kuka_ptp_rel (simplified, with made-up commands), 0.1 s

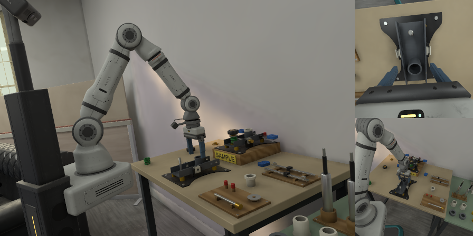R joints 36 27 123 0 30 -13, 408 -256 89, 0 0 -100, 39 92 0, 88. Torso joints 544. Base. Camera -552 -961 417, 77 63 -13, 61 -78 -14

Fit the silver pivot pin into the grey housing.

PTP_REL {A1 1.39, A2 -0.63, A3 0.01, A4 -0.02, A5 0.59, A6 0.67}
GRIP(47.7)
